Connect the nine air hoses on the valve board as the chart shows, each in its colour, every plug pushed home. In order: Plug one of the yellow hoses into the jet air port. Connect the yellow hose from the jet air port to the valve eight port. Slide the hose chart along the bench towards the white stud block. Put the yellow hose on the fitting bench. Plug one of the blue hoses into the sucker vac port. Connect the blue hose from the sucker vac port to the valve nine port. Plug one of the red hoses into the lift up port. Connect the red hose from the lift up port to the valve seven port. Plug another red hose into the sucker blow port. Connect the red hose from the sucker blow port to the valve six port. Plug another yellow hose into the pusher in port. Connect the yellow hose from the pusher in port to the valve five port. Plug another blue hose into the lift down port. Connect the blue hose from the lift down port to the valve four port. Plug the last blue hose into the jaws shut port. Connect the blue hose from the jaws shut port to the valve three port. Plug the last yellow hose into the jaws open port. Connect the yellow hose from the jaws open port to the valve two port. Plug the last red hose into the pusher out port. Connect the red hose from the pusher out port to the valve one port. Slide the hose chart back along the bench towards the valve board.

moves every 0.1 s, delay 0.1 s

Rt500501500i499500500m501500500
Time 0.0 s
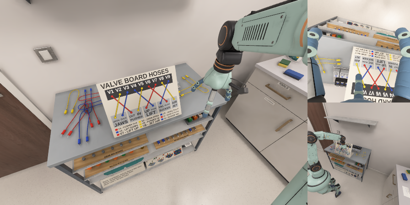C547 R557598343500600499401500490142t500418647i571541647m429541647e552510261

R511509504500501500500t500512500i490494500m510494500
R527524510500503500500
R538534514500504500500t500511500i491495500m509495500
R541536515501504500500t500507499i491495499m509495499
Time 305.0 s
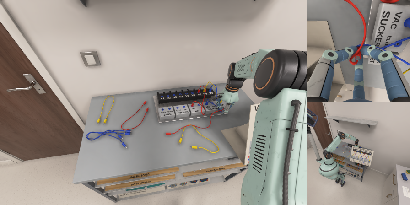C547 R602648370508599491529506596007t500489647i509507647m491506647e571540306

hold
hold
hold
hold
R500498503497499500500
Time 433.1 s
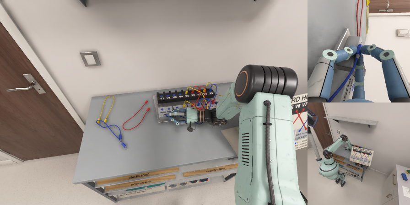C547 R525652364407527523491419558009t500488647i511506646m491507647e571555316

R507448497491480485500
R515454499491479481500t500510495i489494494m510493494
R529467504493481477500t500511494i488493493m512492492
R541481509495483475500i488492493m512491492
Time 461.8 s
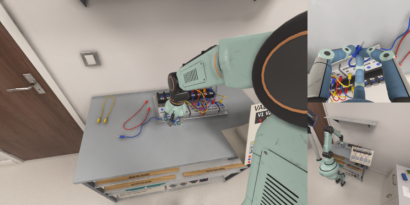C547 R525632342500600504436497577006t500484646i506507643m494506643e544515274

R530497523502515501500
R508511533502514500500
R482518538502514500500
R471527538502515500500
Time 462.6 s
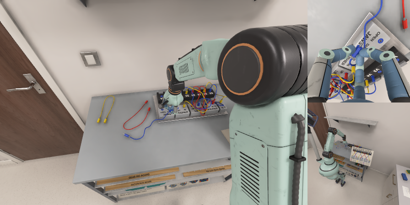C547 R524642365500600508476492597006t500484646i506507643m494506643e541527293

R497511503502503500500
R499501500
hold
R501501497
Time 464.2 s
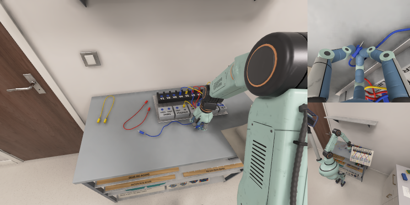C547 R565660352499600501469499595006t500484646i506507643m494506643e557529297

R447499497502504499500
R445498498502505499500
R448495502503504500500
R450492507503504501500
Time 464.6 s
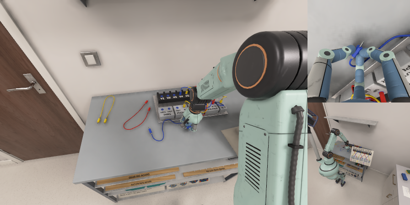C547 R548660351501600503474497597006t500484646i506507643m494506643e549528296

R452487514503505501500
R457483521503505501500
R471481532503504501500
R483483539503504502500
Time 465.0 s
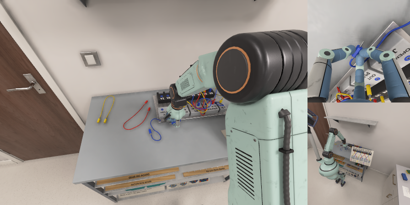C547 R527654357501600508481493598006t500484646i506507643m494506643e541528294

R493490527
hold
hold
hold
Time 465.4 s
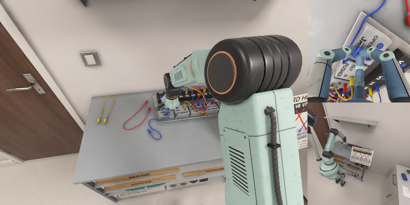C547 R523650368500600510484490598006t500484646i506507643m494506643e539531297

R500500500500500500500
R500501501t500513493i491491493m509492493
R500502501500498499500t500507497i499496498m502496498
R501502500500497498500t500499500i508501502m493501502
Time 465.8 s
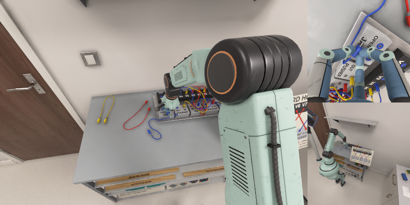C547 R523650368500600510484490598006t500484646i506507643m494506643e539531297

Rt500497501i511503504m490503504
R501501499504499505500t500496501i511502504m489503504
R502502498510498514500i510502503m491503502
R503500497513497518500i506501502m497501501
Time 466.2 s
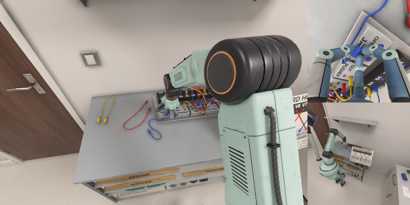C547 R523651368498599512482488598019t500481647i514510646m486508646e540530297

R505500497512497517500i501500500m498501500
R504500498509497514500t500501500i499500500m499501501
R503501499508496513500i498499499
R503501499508495514500
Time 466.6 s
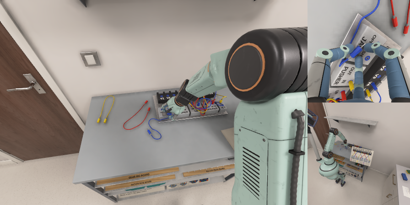C547 R523650367474593528483468593024t500480647i518510647m484510646e546526293

R504502498509494517500
R504502498511492520500
R504503499513489522500m498498500
R504503500515486524500m498498500
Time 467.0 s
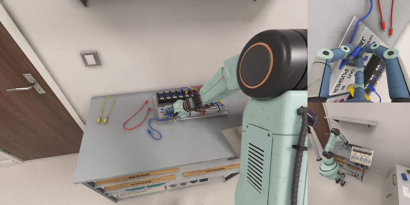C547 R524650366451579536485452586023t500481647i517509647m484511647e553528296

R504504499515485524500m497498500
R504504498514483523500
R503505497514481522500
R502506497513480521500
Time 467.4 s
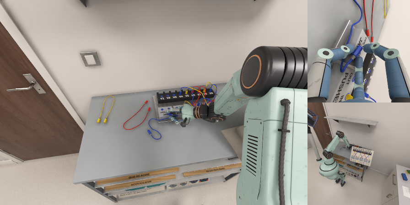C547 R525651366421550536488430571023t500481647i517509647m483510646e564541307

R502505497509485515500
R501502498504493507500m500499501
Rm500498501
R499501499500499501500m500498500
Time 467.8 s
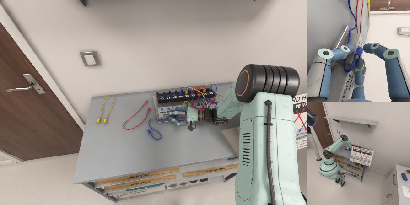C547 R526652365407528524491419558023t500481647i517509647m482510647e571555315

hold
Rt500503499i498499500m503497499
Rt500506500i496498500m505496500
Ri496498500
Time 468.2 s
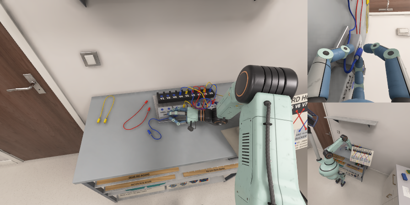C547 R526652365407527524491419558022t500481647i517509646m483510647e571556316

Rt500505500i496498500m505497500
Rt500506500i496498500m505496499
Rt500501499i496498500m502498499
Ri495498500
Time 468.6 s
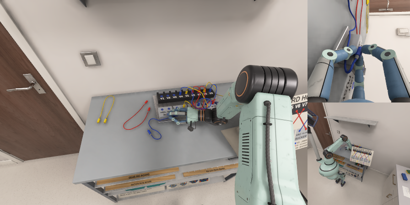C547 R525652365407527523491419558012t500487647i512507647m488508648e571556316

Rt500504498i497498498m505496497
Rt500510496i493496495m510493494
Rt500511496i491495494m512492494
hold
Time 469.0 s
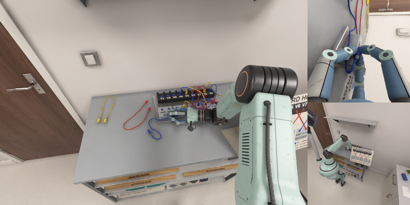C547 R525652365407527523491419558009t500488647i511506647m489508647e571556316

hold
Rt500508496m511491494
hold
hold
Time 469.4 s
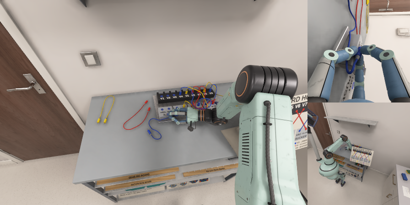C547 R525652365407527523491419558008t500489647i511506646m489508647e571556316

R500489499491494498500
R500479498483487496500
R500478498477484492500
R500483500475484488500t500510495i489494494m512490492
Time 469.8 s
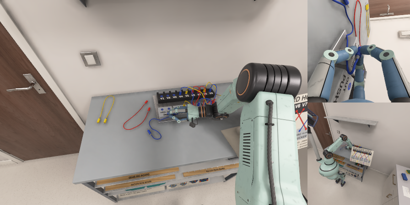C547 R525647364406531511484427567008t500489647i511506646m489508647e570553315

R501484501475485483500t500511495i487494493m514489491
R501485502477487480500t500512494i487493492m514489490
R502487505479490476500
R502490508481492473500
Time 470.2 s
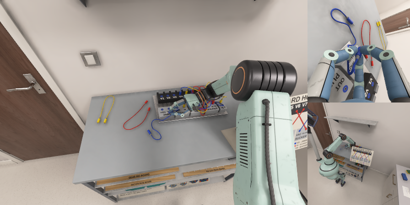C547 R526641363417550477454462580008t500489647i510506646m490508647e565551314

R500494512485495470500m514489491
R496498514489498468500
R493499514494501467500
R492499514498504467500
